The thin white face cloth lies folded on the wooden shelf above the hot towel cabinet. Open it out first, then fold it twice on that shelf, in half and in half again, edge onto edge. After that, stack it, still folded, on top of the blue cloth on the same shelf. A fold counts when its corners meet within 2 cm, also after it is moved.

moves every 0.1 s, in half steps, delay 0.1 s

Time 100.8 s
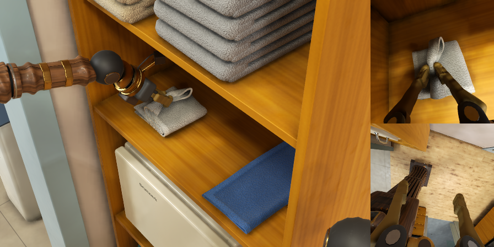C542 R543685336500600500563500422100e510611265 L481714503551576540563499422008e387658436

hold
L492498495500498500500
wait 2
L484494505500498500532
L476492515
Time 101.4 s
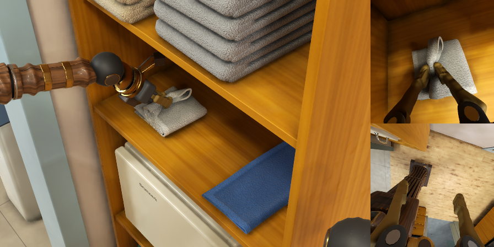C542 R543685336500600500563500422100e510611265 L481714503551576540563499423009e387658436

L471490521
L467490523
L464486528
L461478532
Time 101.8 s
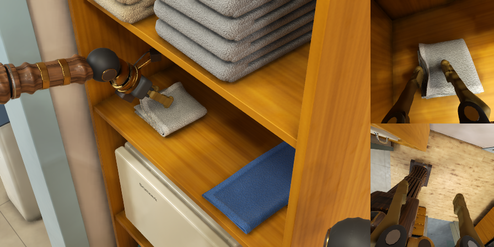C542 R543685336500600500563500422100e510611265 L478713507551576541564499423040e385660436

L467458523
L479440504
L494434468502506499500
L506438432502510499500
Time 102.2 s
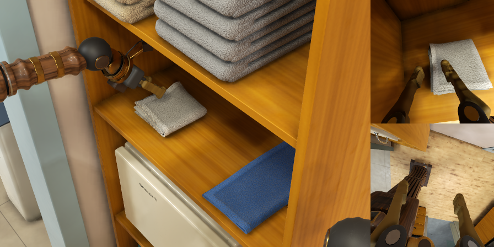C542 R543685336500600500563500422100e510611265 L474707511551576541564498423040e384659436

L513452401503514498500
L516460385503518498500
L518468377503520498500
L516472378502520496500
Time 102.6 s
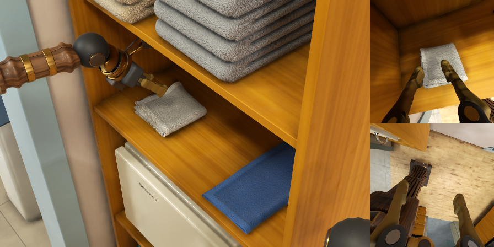C542 R543685336500600500563500422100e510611265 L477700497555574538557499418040e377658433

L510480408
L502488444
hold
L493498490498502501500
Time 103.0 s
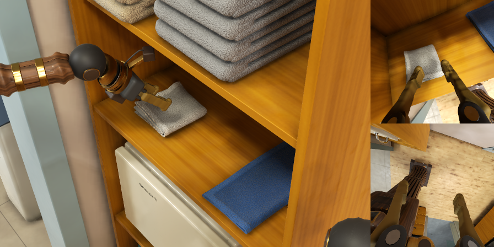C542 R543685336500600500563500422100e510611265 L480697484559573535551499414040e373658432

hold
hold
hold
L507516507514496500500
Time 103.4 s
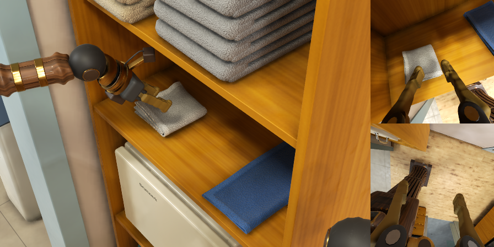C542 R543685336500600500563500422100e510611265 L480697483559574534551499414040e374658432

L523534516528494499497
L534550523541492497500
L541554523544492495500
L540556522546492497500
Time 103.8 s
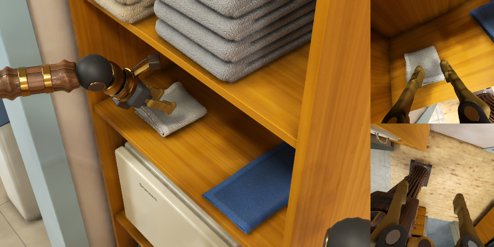C542 R543685336500600500563500422100e510611265 L484702487558568546554511416037e378656433

L539554520544494495500
L533552514536496496500
L526550511526498495500
L517546508
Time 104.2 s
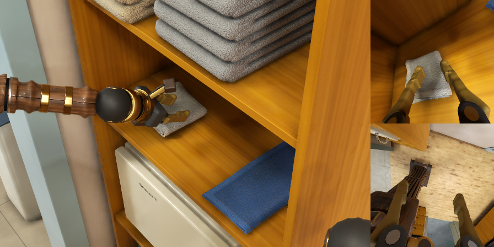C542 R543685336500600500563500422100e510611265 L490710490557556560557527422037e384657435

L509540506
L500528504
L496512505500500500486
L490502507
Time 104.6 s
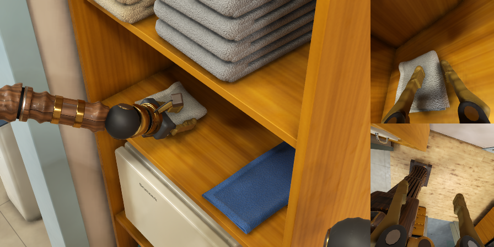C542 R543685336500600500563500422100e510611265 L493717492557551564557530424037e388662438

L487496509500498500490
L487496509500500500490
L485496507500500500490
L489496505500500500490
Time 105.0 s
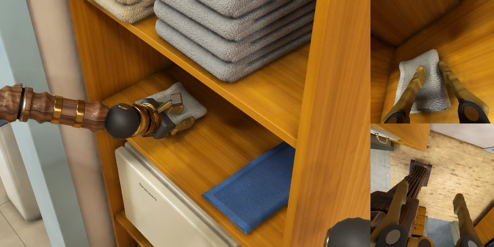C542 R543685336500600500563500422100e510611265 L492717493557551564557530424022e387662438

L491494501500500500492
L493480497500498500492
L495464496500498500493
L497452492
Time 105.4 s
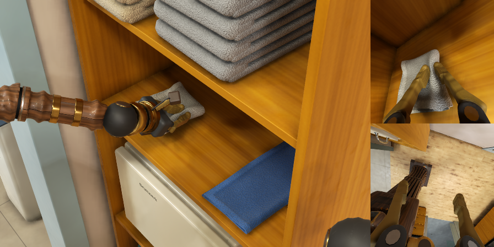C542 R543685336500600500563500422100e510611265 L492715494557551564558530424009e387661437

L497446492
L496460493
hold
hold
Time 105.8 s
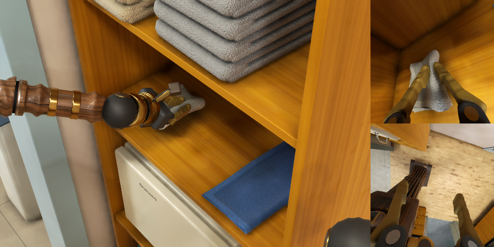C542 R543685336500600500563500422100e510611265 L492708493557551564558530424008e386657436

L494496499
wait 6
L492498498
hold
hold
hold
